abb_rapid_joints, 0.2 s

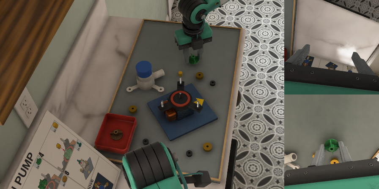R joints 91 72 -102 109 -93 79 105, 517 -425 46, 0 0 -100, -93 -37 0, 36. L joints 91 41 -77 103 -86 103 -117, 574 183 210, 0 0 -100, 0 100 0, 110. Torso joints 691. Base. Camera 495 464 980, 15 -61 -78, -99 -11 -10
T_ROB_R: MoveAbsJ [90.8,72.5,-101.7,108.9,-93.3,79.4,104.7], vmax, fine, tool0;
T_ROB_R: g_MoveTo 35.8;
T_ROB_L: MoveAbsJ [90.9,40.6,-77.2,102.8,-86.4,102.9,-117.3], vmax, fine, tool0;
T_ROB_L: g_MoveTo 110.0;
Set_torso [691.2];
Set_base [0.0,0.0,0.0];

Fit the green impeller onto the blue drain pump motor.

T_ROB_R: MoveAbsJ [94.6,69.5,-100.3,110.6,-90.5,83.8,109.0], vmax, fine, tool0;
T_ROB_R: g_MoveTo 25.9;
T_ROB_L: MoveAbsJ [90.9,40.6,-77.3,102.8,-86.4,102.8,-117.3], vmax, fine, tool0;
Set_base [-0.1,0.0,0.0];
